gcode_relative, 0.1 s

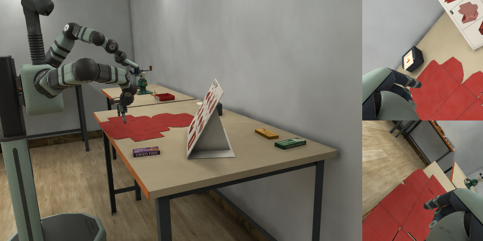R 377 -193 106, -1 17 -99, 0 99 17, 60, tips 13 -11 103, 13 88 104, 5 37 62, -9 34 55. L 485 -95 272, 0 0 -100, -100 0 0, 61, tips 13 11 103, 13 -89 104, 5 -36 62, -8 -34 56. Base. Camera -33 -1718 470, 42 87 -25, 90 -44 -5

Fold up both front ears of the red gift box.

T1 G91 G1 X0.1 Y-0.1 Z-0.4 A0.0 B0.0 C0.0 S59.4
T1 M100 (index) -0.4 -2.2 0.5
T2 G91 G1 X-0.8 Y2.3 Z-1.4 A0.1 B0.1 C-0.5 S60.0
T2 M100 (index) 0.1 1.1 0.3
